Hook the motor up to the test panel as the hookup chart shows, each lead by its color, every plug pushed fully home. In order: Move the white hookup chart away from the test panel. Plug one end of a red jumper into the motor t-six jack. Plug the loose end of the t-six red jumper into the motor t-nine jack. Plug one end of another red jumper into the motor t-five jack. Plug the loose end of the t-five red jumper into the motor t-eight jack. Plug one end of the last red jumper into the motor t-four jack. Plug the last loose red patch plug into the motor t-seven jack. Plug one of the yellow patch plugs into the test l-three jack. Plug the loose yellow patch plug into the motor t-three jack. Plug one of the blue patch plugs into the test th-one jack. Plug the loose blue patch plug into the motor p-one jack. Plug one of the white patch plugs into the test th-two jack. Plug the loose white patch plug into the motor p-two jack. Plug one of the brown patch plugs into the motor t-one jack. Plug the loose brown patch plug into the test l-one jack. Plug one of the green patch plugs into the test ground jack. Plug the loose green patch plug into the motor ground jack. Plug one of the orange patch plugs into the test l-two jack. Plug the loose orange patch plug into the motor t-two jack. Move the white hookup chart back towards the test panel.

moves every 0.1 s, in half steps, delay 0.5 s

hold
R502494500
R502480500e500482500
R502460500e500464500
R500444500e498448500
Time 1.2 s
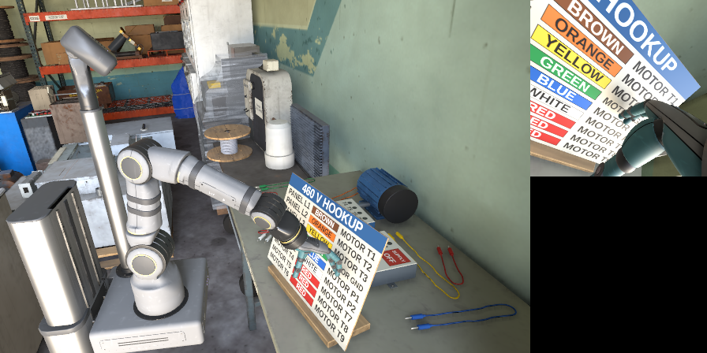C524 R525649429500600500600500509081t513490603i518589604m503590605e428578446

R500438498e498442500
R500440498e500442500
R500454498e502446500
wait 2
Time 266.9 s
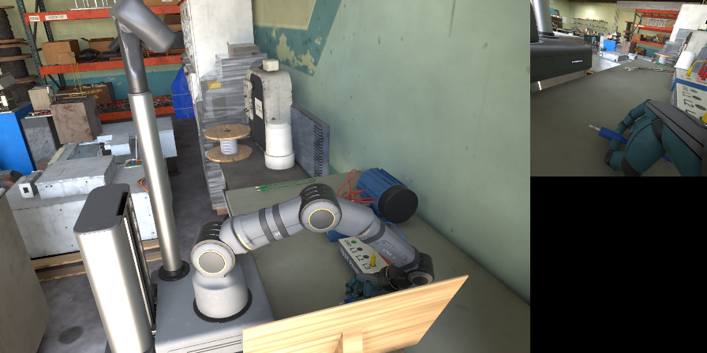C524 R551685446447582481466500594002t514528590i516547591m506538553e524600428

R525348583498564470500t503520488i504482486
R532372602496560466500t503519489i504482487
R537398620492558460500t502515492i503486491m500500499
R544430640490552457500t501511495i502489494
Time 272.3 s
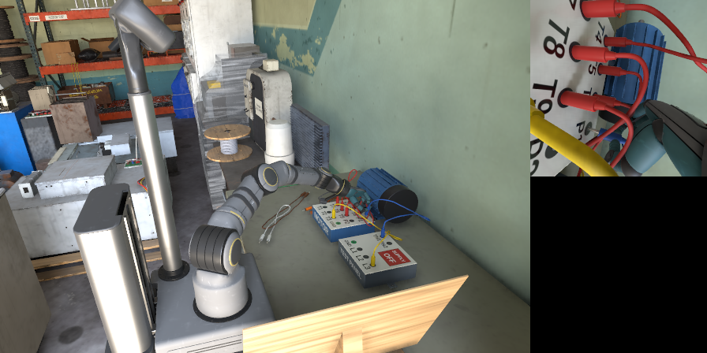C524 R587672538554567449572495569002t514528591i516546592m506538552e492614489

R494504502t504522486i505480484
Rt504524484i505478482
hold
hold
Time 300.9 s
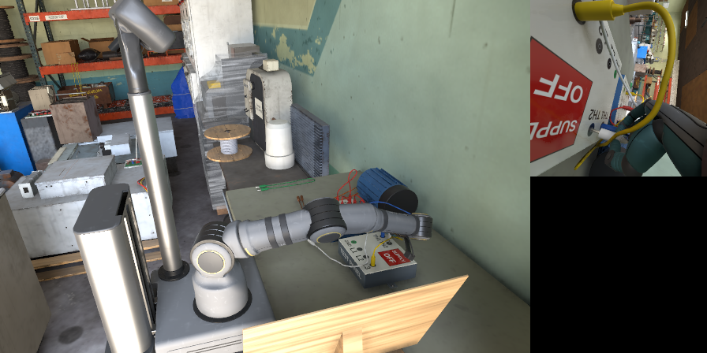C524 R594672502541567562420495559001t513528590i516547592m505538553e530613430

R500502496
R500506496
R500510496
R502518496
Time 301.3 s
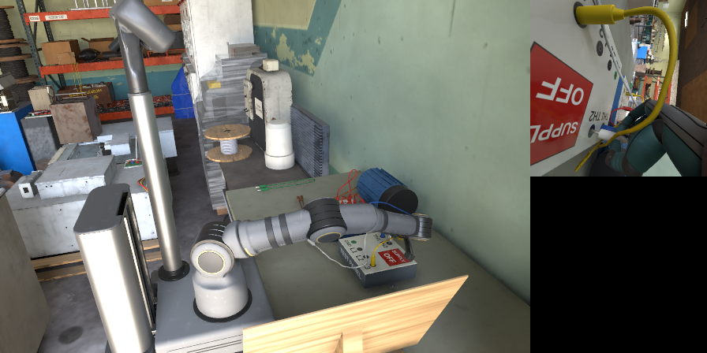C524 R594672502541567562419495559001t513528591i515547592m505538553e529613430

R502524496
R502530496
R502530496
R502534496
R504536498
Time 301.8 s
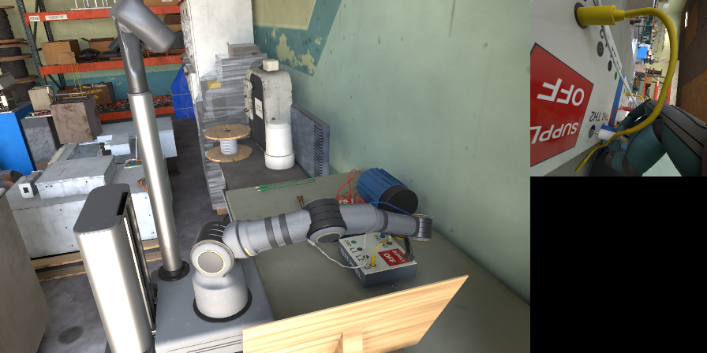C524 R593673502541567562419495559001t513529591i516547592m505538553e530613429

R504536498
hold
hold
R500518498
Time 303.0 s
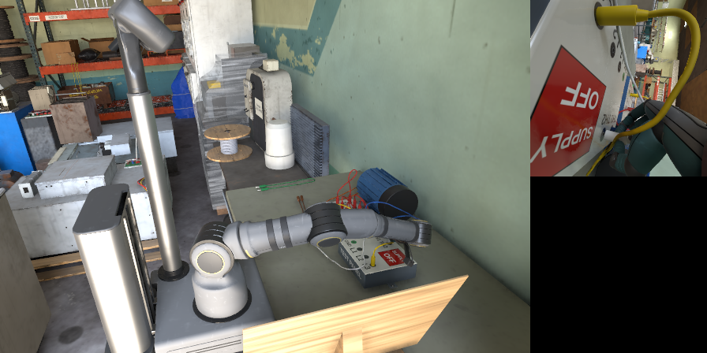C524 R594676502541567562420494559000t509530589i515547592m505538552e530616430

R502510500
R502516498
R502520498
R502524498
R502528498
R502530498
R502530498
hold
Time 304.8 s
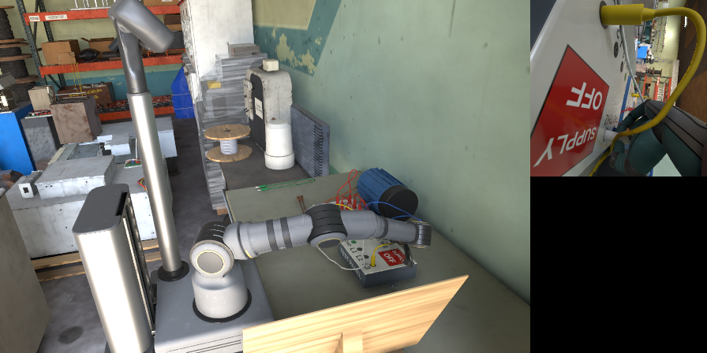C524 R594677502541567562420494559000t509530589i515547592m505538552e530617430

Rt504490501i498514500m500499508
R500500500t503488502i498514501m500500507
R498498496t502494501i499506500m500501506
R494498492t501498500i500501500
R487482483m500501505
R482464473
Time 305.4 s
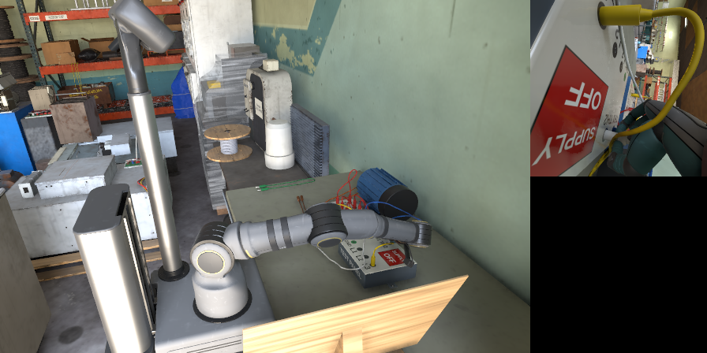C524 R594678501541567562420495559007t512525590i515553591m505536557e530616430

R476440467498504502500m500500501
R470422466494508504500m500500498
R465408478489520511500
R459400490481532517500
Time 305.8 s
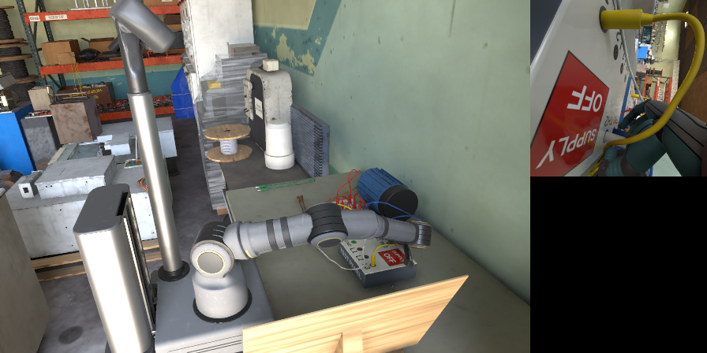C524 R593677501541567562420495559019t514517591i514562591m505537563e530615428

R456396506473546526500
R451398519470558532500
R442406529468566538500
R432420538470570542500
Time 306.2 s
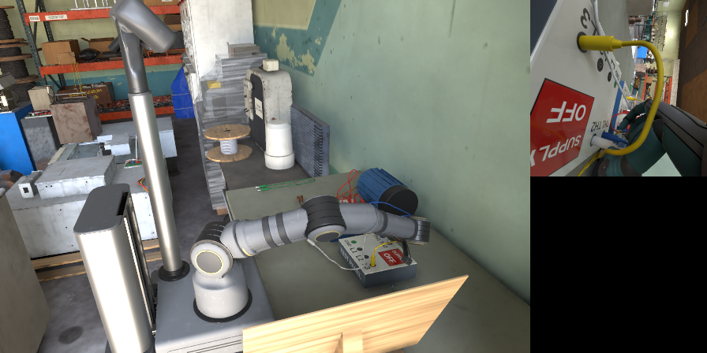C524 R590669496542568560421495561019t514518590i514561591m505537564e526604423

R422442544475570546500
R411462551481572549500
R403478554485572551500
R399488554489572553500
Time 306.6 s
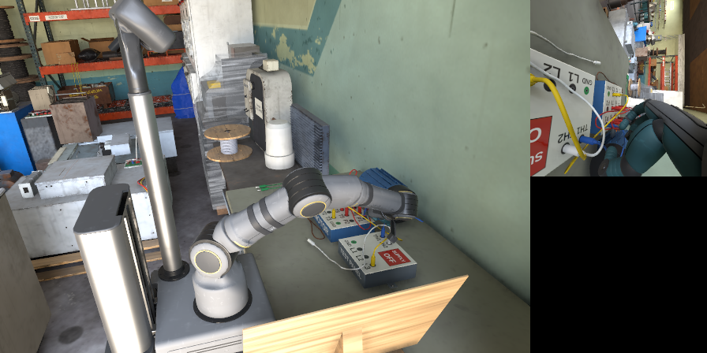C524 R583654497544580540438495579019t514518590i514561591m505537563e514585426

R397494554493572554500
R397500554499572554500
R403512550505572554500
R408524545509572554500
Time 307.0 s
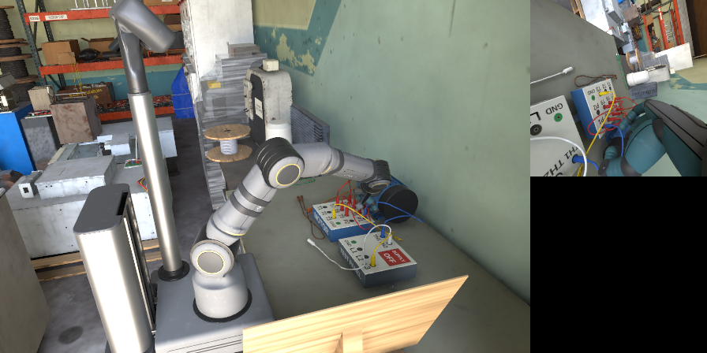C524 R571646502534593514472496596019t514518590i514561591m505537563e501574434

R422546536515572553500
R432566532519572551500
R443586525525572549500
R451598519527570545500
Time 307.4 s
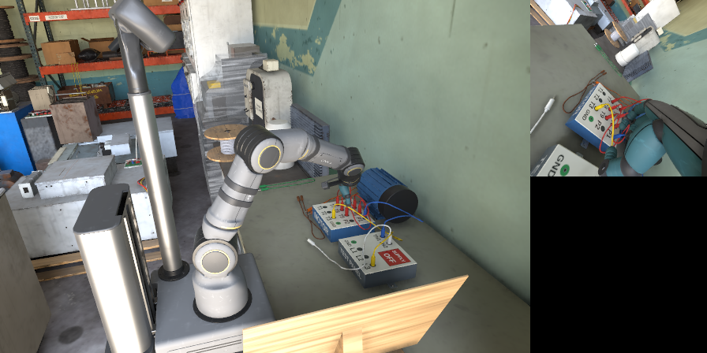C524 R555645510509600502510497599019t514518590i514561591m505537563e492570439

R465586510524558535500
R476570503517544525500
R484550501513532517500e562528460
R482542501511524515500e547524473
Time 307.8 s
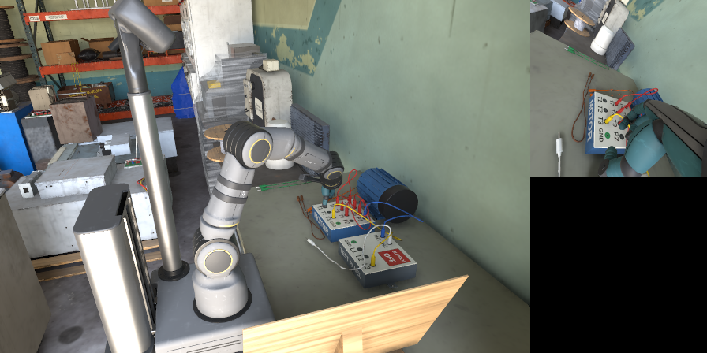C524 R542652517484598511546498589019t514518590i514561591m505537563e490569441

R484534501511520513500
R484532501511520511500
R488536503513522511500
R486554505517528511500
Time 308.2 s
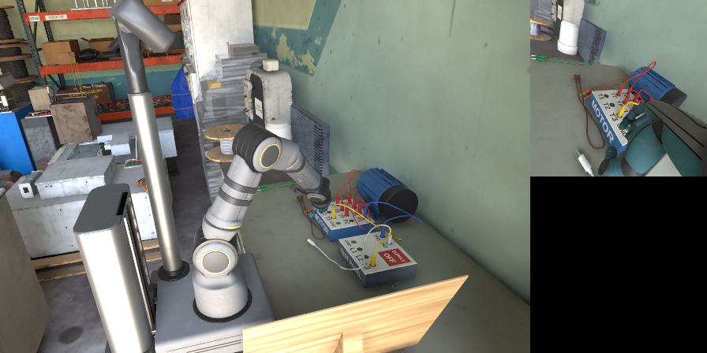C524 R536665520473592529571498571019t514518590i514561591m505537563e498572437

R488570505519532511500
R492578502514528507500
R498574500508520504500
R502558498
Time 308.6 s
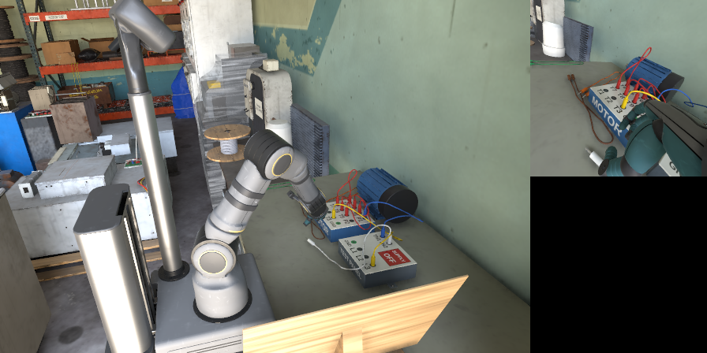C524 R533670520470588537578500563019t514518590i514561591m505537563e499574440

R502542498
hold
hold
R500504498
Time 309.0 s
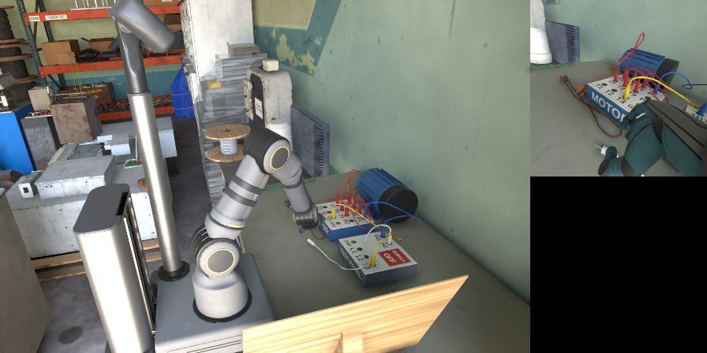C524 R531680522471582548586500551019t514518590i514561591m505537563e501577450

hold
hold
hold
R508508502
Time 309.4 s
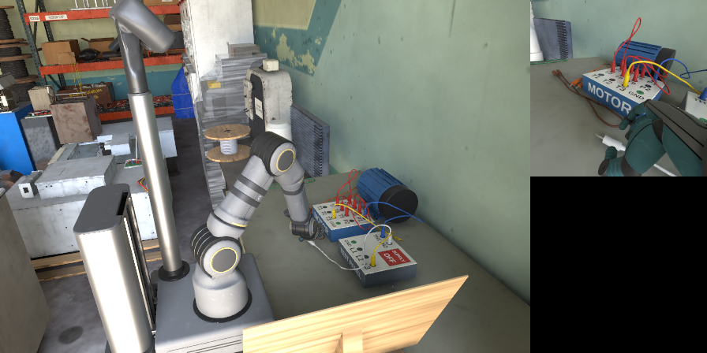C524 R531687522472582550587500549019t514518590i514561591m505537563e503580453

R516518503
R520532505
R518540507
R512540505
R506534504
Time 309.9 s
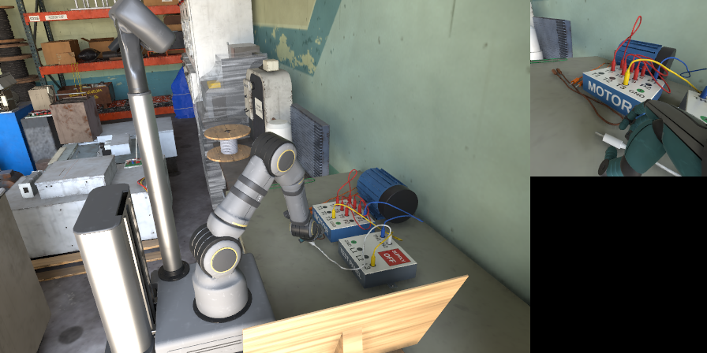C524 R531687522472582550587500549019t514518590i514561591m505537563e503581453

R502522502
Re508510504
R500504500500502500500
hold
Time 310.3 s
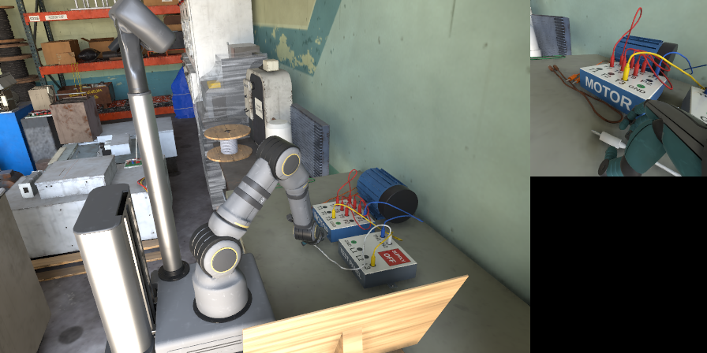C524 R533692523472582550587500549019t514518590i514561591m505537563e507585456

Rt499500501
hold
Rt499503501i500498501
Rt500505501i500496501
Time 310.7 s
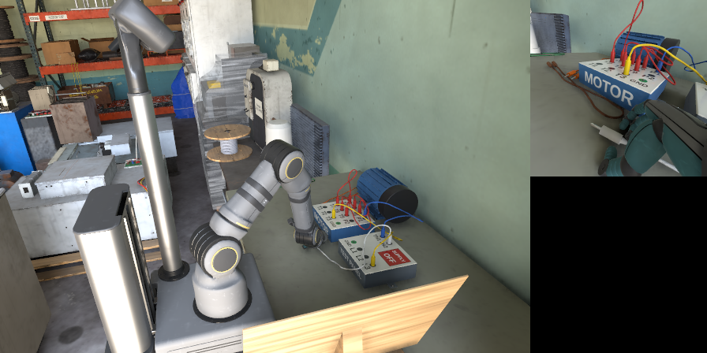C524 R534695523472582550587500549018t514518590i514560591m505537563e508587457

Rt500505500
Ri500495500
Ri500495500
Rt499502500
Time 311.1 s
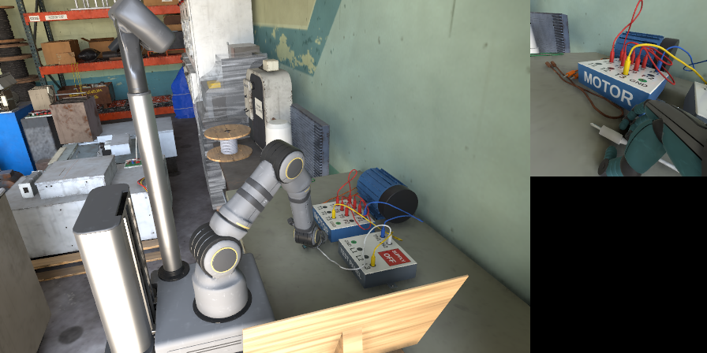C524 R534695523473582550588500548018t514518590i514560591m505537563e508587457

Rt499502500i500496500
Rt499503500i500496500
Rt499504500i500496500
Ri500496500
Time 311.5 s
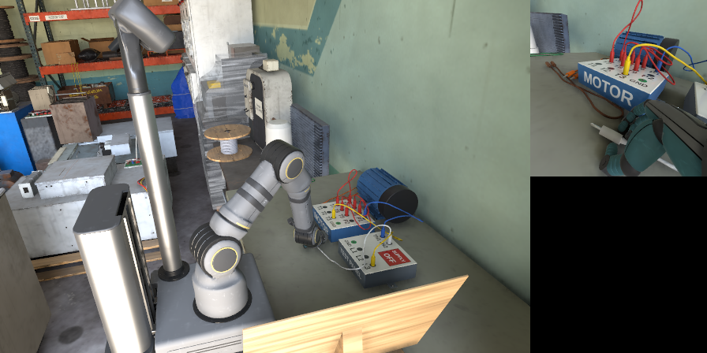C524 R534695524473582550588500548011t515522590i515555591m505537563e508587457

Rt499504500i500496500
Ri500496500
Rt499500500i500499500
Rt500504498i501496498m500500498
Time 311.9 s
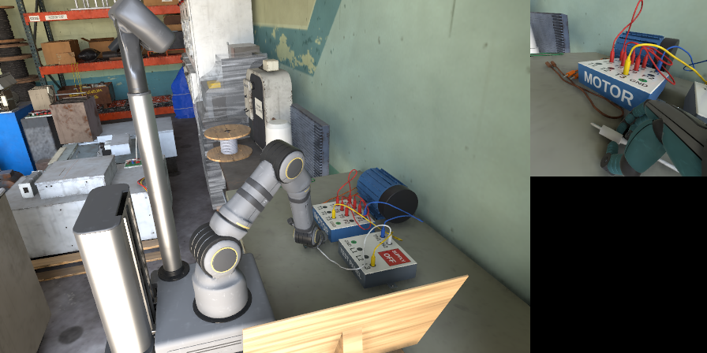C524 R534695524473582550588500548007t515524590i515551591m505537563e508587457

Rt500508496i501492496m500500497
Rt500510496i501491496
Rm500500497
Rm500500497
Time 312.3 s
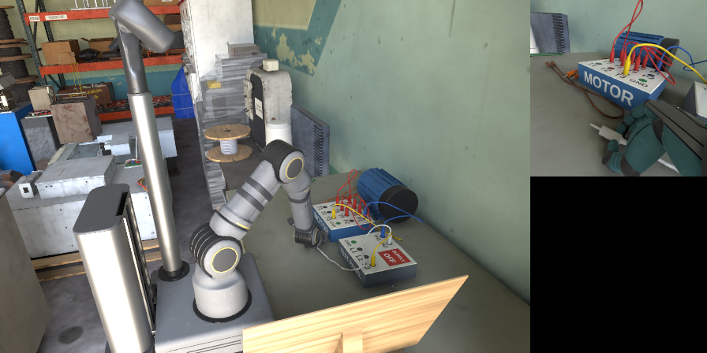C524 R534695524473582550588500548004t515526591i515548592m505537563e508587457

Ri502492496
Rm500500497
hold
hold
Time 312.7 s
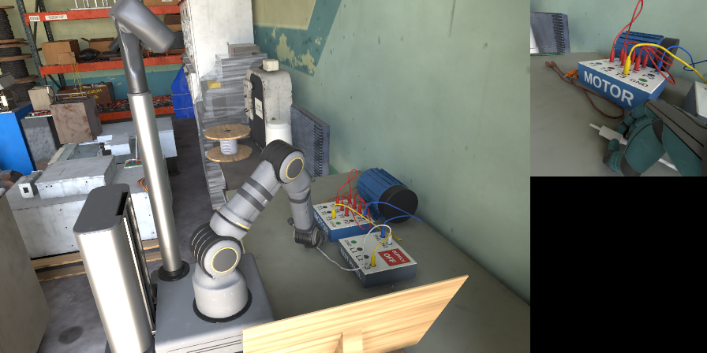C524 R534695524473582550588500548002t515527590i516547591m505537560e508587457

Rm500500498
hold
R500498498t501514493i500487492m500500498
R500490498t502521488i502481486
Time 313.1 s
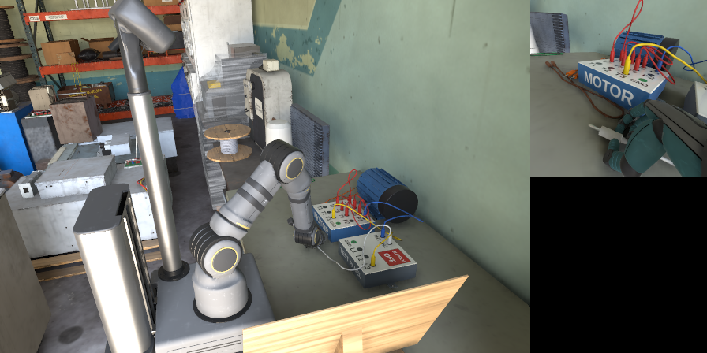C524 R534695524473582550588500548002t515528590i517547591m506537556e508587457

R500472498t503522487i503481485
R502446500496498496500t503521487i503481486m500501499
R506416502490496493500t503517491i503485490
R510384505477494485500t502513494i502488494m500501498
